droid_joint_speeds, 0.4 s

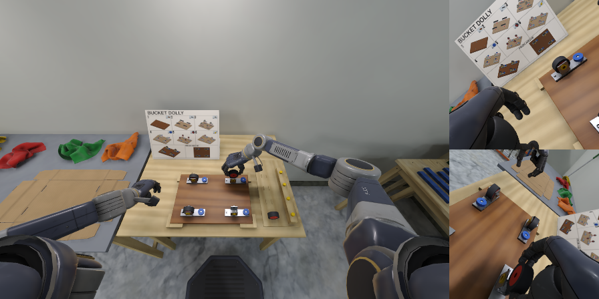R joints 26 66 -97 59 109 -53 -70, 523 -43 104, -1 0 -100, 0 100 0, 44, tips 15 16 124, 23 75 125, 6 76 125, -10 43 56, -22 42 51. L joints 87 81 -130 118 19 -39 70, 381 302 137, 0 0 -100, -100 0 0, 42, tips 15 -18 124, 24 -75 125, 6 -76 125, -10 -40 66, -21 -40 59. Torso joints 698. Base. Head 0 49. Camera 112 1 757, 66 0 -75, 0 -100 0

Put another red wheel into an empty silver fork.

[-0.01, -0.02, 0.01, -0.03, 0.00, 0.00, -0.03, 0.69, 0.000, 0.000, 0.000, 0.000, 0.000, 0.000, 0.000, 0.000, 0.000, 0.000, 0.000, 0.000, 0.000, 0.000, 0.000, 0.00, 0.00, 0.00, 0.00, 0.00, 0.00, 0.00, 0.56, 0.000, 0.000, 0.000, 0.000, 0.000, 0.000, 0.000, 0.000, 0.000, 0.000, 0.000, 0.000, 0.000, 0.000, 0.000, 0.000, 0.000, 0.000, 0.000, 0.00, 0.00]
